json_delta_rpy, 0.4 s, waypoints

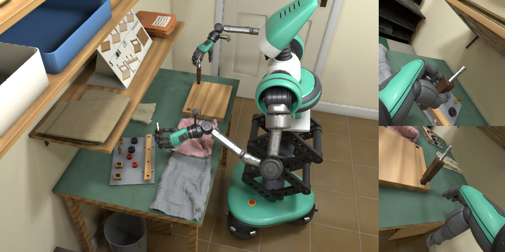R 509 -385 86, 10 16 -98, 50 84 18, 96, tips 15 -12 123, 21 104 125, 4 107 125, -12 107 121, -28 104 102. L 555 357 158, 94 -23 -26, -24 -97 -1, 19, tips 16 -28 124, 21 -62 127, 4 -62 125, -13 -61 122, -27 -62 109. Base. Camera 133 1469 1286, 18 -72 -67, -97 -25 0

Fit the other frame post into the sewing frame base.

{"right": {"position": {"x": 0.0, "y": 0.1, "z": 0.1}, "thumb": {"thumb_x": -0.1, "thumb_y": -0.1, "thumb_z": 0.0}, "index": {"index_x": 0.1, "index_y": 1.6, "index_z": -1.0}, "middle": {"middle_x": 0.0, "middle_y": 0.1, "middle_z": 0.0}, "ring": {"ring_x": 0.1, "ring_y": 0.0, "ring_z": 0.0}, "little": {"little_x": -0.6, "little_y": 0.3, "little_z": 0.1}}, "left": {"position": {"x": -40.7, "y": -105.3, "z": 2.2}, "rotation": {"roll": -0.1, "pitch": 0.0, "yaw": -27.9}, "grip": 0.05, "thumb": {"thumb_x": 0.3, "thumb_y": -14.9, "thumb_z": -3.9}, "index": {"index_x": -0.3, "index_y": 6.9, "index_z": -1.8}, "middle": {"middle_x": 0.2, "middle_y": 3.1, "middle_z": -1.2}, "ring": {"ring_x": 0.3, "ring_y": 2.7, "ring_z": -0.9}, "little": {"little_x": 0.0, "little_y": -0.1, "little_z": 0.0}}, "base": {"forward": -0.1, "left": 0.0, "turn_left": 0.0}}
